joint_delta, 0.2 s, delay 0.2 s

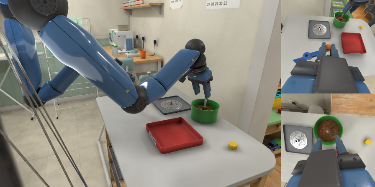R joints 1 32 89 0 -100 0, 676 -225 142, 36 0 -93, -2 -100 0, 46. L joints -28 -9 141 0 -78 0, 454 16 196, 72 -38 -59, -47 -88 0, 19. Torso joints 681. Base. Camera -9 -698 476, 54 75 -39, 81 -59 -2

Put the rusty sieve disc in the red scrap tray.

R500500462500538500500 L500501499500500500481 B500500500
